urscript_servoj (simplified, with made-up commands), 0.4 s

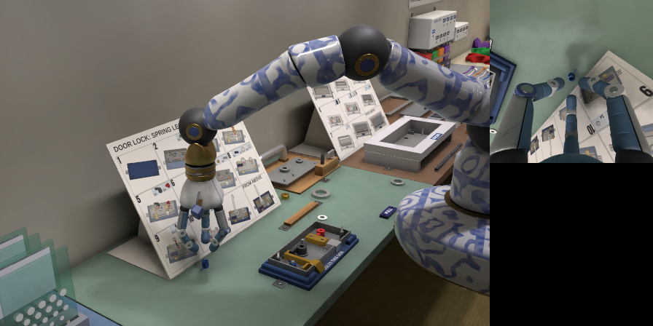R joints -41 56 -22 68 21 59 23, 571 290 880, 0 0 -100, 100 -9 0, 26, tips 0 -21 147, 18 11 147, -18 11 147. Torso joints 549. Base. Camera 71 1113 1426, 41 -84 -36, -90 -43 -2
servoj([-0.7205, 0.9822, -0.3753, 1.1916, 0.3624, 1.0301, 0.4035])
rq_move(208)
set_thumb([0.000, -0.021, 0.147])
set_index([0.018, 0.011, 0.147])
set_middle([-0.018, 0.011, 0.147])
set_torso([0.549])
set_base([0.000, 0.000, 0.0000])

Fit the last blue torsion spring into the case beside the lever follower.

servoj([-0.7140, 1.0347, -0.3670, 1.1897, 0.3757, 0.9789, 0.4240])
rq_move(209)
set_index([0.018, 0.010, 0.147])
set_base([0.000, 0.000, -0.0001])
